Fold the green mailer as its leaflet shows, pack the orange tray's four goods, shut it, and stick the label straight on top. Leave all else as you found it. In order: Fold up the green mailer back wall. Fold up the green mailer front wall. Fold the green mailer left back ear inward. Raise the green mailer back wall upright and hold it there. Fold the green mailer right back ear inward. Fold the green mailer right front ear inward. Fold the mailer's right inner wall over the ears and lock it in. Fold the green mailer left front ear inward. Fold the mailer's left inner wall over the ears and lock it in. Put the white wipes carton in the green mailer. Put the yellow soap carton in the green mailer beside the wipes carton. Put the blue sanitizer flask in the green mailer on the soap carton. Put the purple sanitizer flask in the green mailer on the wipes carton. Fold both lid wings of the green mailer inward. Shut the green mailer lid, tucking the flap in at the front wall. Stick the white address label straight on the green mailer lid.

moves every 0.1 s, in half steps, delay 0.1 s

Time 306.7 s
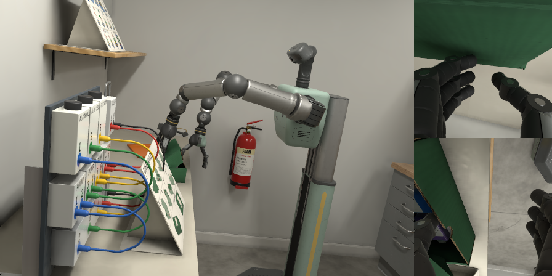C512 R500636715488597477598515512114t500434646i523566646m500566647r477566647e531529794 L459617688474596509516514402020t500520645i523484645m500482646r477482647e534526637

Rt500497499 L518520503i500495502
Rt500496499 L518522503
L516520503i500494502
R506482500t500495498 L512514503
R522456501 L510512503i500494503
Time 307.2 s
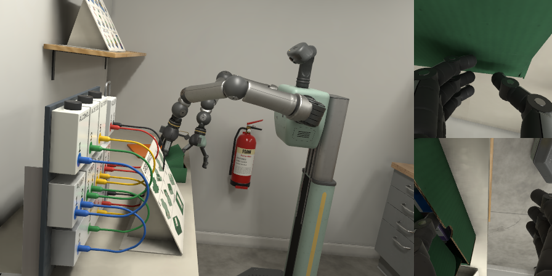C512 R500635714488597477598515513114t500435646i523566646m500566647r477566647e531529793 L461620688474596510517514402020t500520645i523483646m500482646r477482647e534528635

R534438504t500494498 L508510502
R540436508 L508508502
R541442516 L506510502
R540448528t500501500 L506512502
R538454540 L512514503i500496501
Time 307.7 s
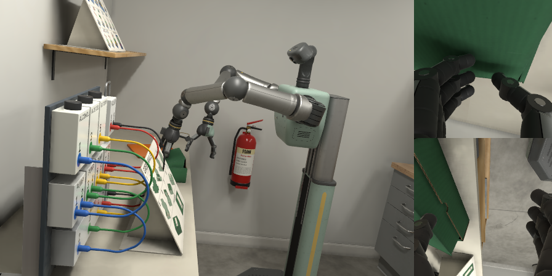C512 R510619718487596477598516513119t500430644i523566646m500566647r477566647e536520802 L463622688474596509516514402020t500520645i523481647m500482646r477482647e534529635

R539460554t500503501e535474554 L518516505
R529472546 L522518505
R515486523 L522518503i500499500
L520520501
L514518501i500501500
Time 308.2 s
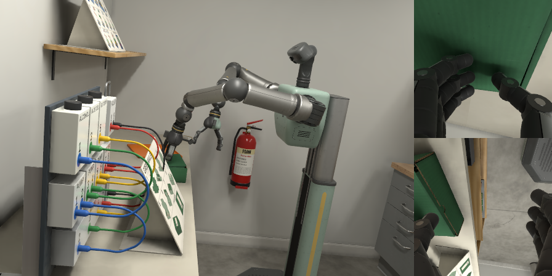C512 R515613727488596477598516513116t500432645i523566646m500566647r477566647e542516811 L467626689474596509516514402020t500520645i523479648m500482646r477482647e534530633

L510516501
L506512500i500503499
R504498500 L506512502
Li500503499
Li500503499
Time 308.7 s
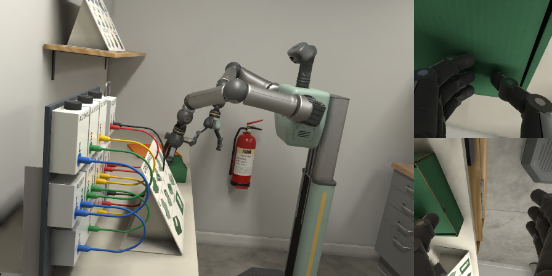C512 R516613727488597477598515513116t500432645i523566646m500566647r477566647e542516811 L468627689474596509516513402019t500519645i523480647m500482646r477482647e534531632

hold
Lt500502501
Rt500499500i500502500r500502500
Rt500497500i500509498m500503500r500512497 L506512502502500500500i500499500
Rt500495500i500525491m500506500r500522492 Lt500503501
Rt500494500i500526489m500507500r500528487
Rt500495500i500524486r500521488
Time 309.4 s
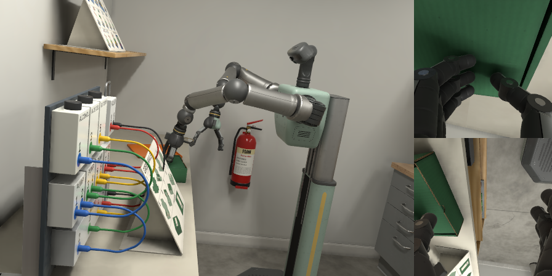C512 R515613727488597477598515513126t500427645i523587640m500572647r477588640e542516811 L468627689473596509516514402019t500519644i523482646m500482646r477482647e534531632

Ri500515490r500512492 Lt500503502
Ri500509493r500508494
Lt500504502
hold
R496496502492512494500t500504500m500497500 L504500502
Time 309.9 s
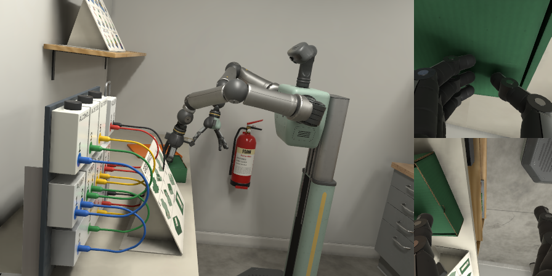C512 R515613727488597477598515513126t500424645i523602629m500574647r477602629e542516811 L468627689473596509516514402019t500519644i523482646m500482646r477482647e534531632

R488490503477532483500t500507500m500493500 L504476502500502498500
R480486507465546476500t500509500m500491500 L506452496498510500500e506466500
R475482513461552474500t500510499m500490499 L515436491494524500500t500499500
R475478523462552472500t500509499m500490499 L529434480490536499500t500498499
R470476530463550474500t500508500m500490500 L538438468488544501500
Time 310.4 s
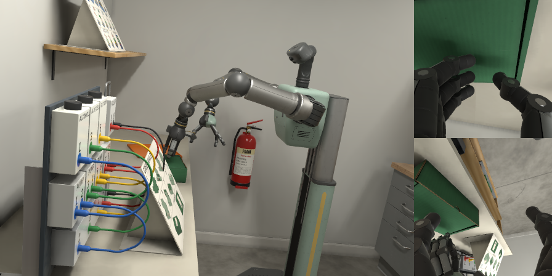C512 R510609730494588454595491471105t500437645i523603629m500560647r477603629e550526827 L471616687475597509500509400021t500521646i523482646m500482646r477482647e537522629

R464476540463552474500t500507500m500490500 L546438459488548501500
R461476550464552472500t500506500m500489500 L555440451486550499500
R462476564464552472500t500507500m500489500e565534558 L561446445486550499500
R463474578463552474500t500507500m500489500e573532556 L565456446486548499500
R465474590463550476500t500508500m500489500e577534551 L567466446486550499500e545460454
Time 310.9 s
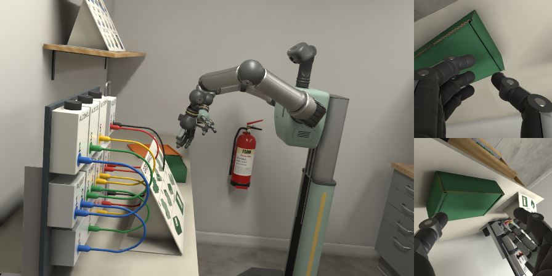C512 R500603742488573433569457441083t500445645i523603629m500546647r477603629e563535840 L484602676478597508459498409020t500520645i523482646m500482646r477482647e546510618

R466476600463548476500t500509500m500488500e576532542 L565474446484556499500
R472478607465546478500t500509500m500488500e576526536 L561482445484560499500
R479478613467546480500t500509500m500488500 L561486445482562499500
R489478616471542482500t500509500m500488500 L565488446482562501500
R497480618473538484500t500509500m500488500 L567490444482562501500
